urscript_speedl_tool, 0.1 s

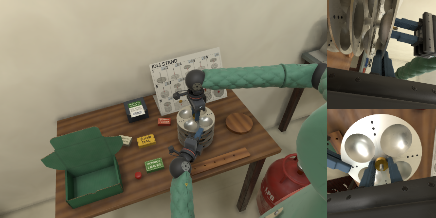R 79 811 757, 0 100 0, -27 0 96, 28. L 94 829 673, 48 0 88, 0 -100 0, 3. Base. Camera 991, -6 71 71, 100 9 0

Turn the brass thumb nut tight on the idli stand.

speedl(in_tool([0.003, 0.008, -0.010, -0.01, 0.02, 0.07]), a=5) # right
rq_move(148) # right
speedl(in_tool([-0.002, 0.000, 0.004, -0.05, 0.05, -0.03]), a=5) # left
rq_move(223) # left
set_base([0.000, 0.000, 0.00])
